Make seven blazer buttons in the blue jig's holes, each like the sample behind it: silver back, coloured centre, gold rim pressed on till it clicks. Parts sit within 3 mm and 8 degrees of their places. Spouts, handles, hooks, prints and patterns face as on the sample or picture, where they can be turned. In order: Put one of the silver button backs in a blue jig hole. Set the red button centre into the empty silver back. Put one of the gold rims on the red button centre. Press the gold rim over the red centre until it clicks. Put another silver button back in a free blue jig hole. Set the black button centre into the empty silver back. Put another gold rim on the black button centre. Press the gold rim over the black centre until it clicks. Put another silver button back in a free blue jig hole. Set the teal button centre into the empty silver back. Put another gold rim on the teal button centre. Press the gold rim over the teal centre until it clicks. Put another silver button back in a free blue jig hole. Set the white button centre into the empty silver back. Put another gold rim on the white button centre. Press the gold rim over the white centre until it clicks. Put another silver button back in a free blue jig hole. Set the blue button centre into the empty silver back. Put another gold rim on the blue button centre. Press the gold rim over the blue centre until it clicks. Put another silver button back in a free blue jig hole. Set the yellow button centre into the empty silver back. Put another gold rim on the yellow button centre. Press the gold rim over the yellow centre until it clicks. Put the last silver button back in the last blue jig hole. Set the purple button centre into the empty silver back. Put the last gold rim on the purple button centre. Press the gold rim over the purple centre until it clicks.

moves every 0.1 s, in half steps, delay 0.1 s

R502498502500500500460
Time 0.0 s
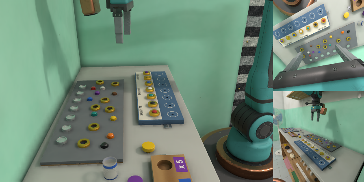C524 R491540441500600500485500401110

R497506496500492500460
R491518491500482500460
R481538480500470500460
R471556473500460500467
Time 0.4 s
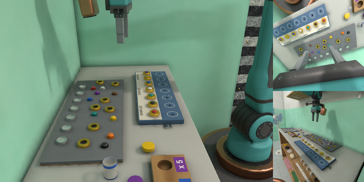C524 R490542440500600500491500400059

R464568467500454500500
R459572463500452500500
R458572462500452500500
R456570460498452502500
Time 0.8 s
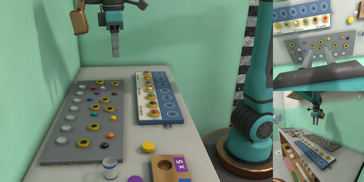C524 R484552434500600500515500401037

R456570461498450502500
R456566462499450502500
R458564463500450500500
R457560463500452500500
